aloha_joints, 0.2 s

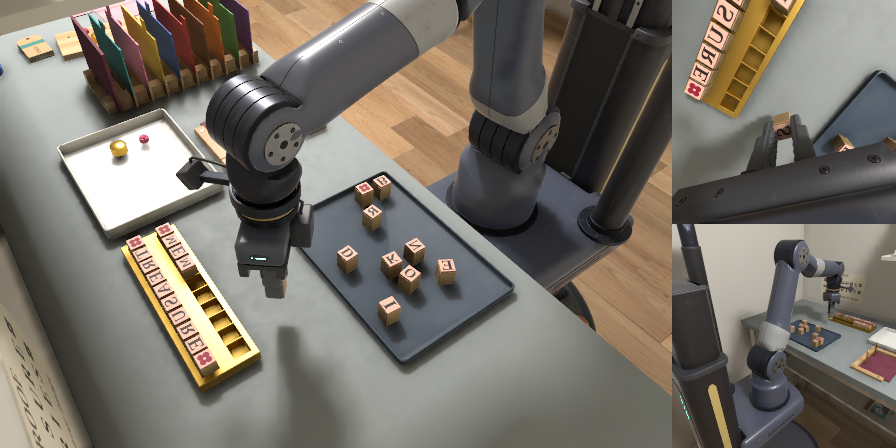R joints -7 29 71 0 80 47, 532 60 863, 0 0 -100, -64 -77 0, 19. Torso joints 284. Base. Camera 706 423 1390, -39 -55 -74, -82 58 0
[-0.124, 0.502, 1.236, 0.003, 1.404, 0.823, 0.17, 0.284, 0.000, 0.000, 0.000]

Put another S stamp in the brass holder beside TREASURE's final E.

[-0.120, 0.596, 1.098, 0.003, 1.450, 1.232, 0.14, 0.284, 0.000, 0.000, 0.000]
